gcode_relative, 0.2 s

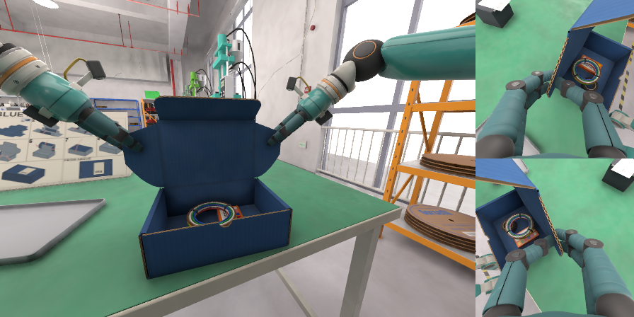R 584 -167 182, 32 64 -70, 90 -44 1, 0, tips 0 -8 145, 12 6 145, -12 11 147. L 546 142 184, 45 -57 -69, -79 -61 -2, 0, tips 0 7 145, 12 -6 146, -12 -11 147. Base. Head -9 14. Camera 199 -15 236, 96 -15 -24, -16 -99 0

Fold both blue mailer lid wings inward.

T1 G91 G1 X-9.4 Y4.1 Z-1.0 A0.1 B-1.1 C-7.1 S0.2
T2 G91 G1 X-6.8 Y-7.8 Z0.3 A0.0 B-0.9 C6.2 S0.0
